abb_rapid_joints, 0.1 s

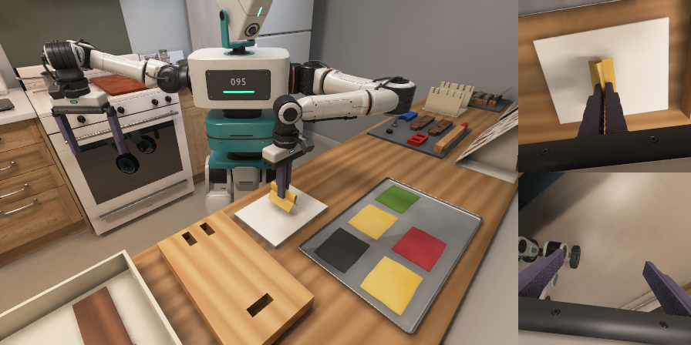R joints 15 104 1 120 110 -97 30, 317 -410 197, 0 0 -100, 0 -100 0, 128. L joints 93 41 -92 121 -89 88 -57, 368 139 78, 0 0 -100, 68 -73 0, 4. Torso joints 330. Base. Camera 1004 86 565, -84 -2 -55, -2 100 -1
T_ROB_R: MoveAbsJ [14.8,104.4,1.3,120.4,110.4,-96.7,29.9], vmax, fine, tool0;
T_ROB_R: g_MoveTo 128.0;
T_ROB_L: MoveAbsJ [92.5,41.3,-92.3,121.1,-88.6,88.5,-57.1], vmax, fine, tool0;
T_ROB_L: g_MoveTo 4.0;
Set_torso [329.7];
Set_base [0.0,0.0,0.0];

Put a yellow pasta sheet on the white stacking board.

T_ROB_L: MoveAbsJ [92.4,41.1,-92.2,121.1,-88.7,88.3,-56.9], vmax, fine, tool0;
T_ROB_L: g_MoveTo 6.3;
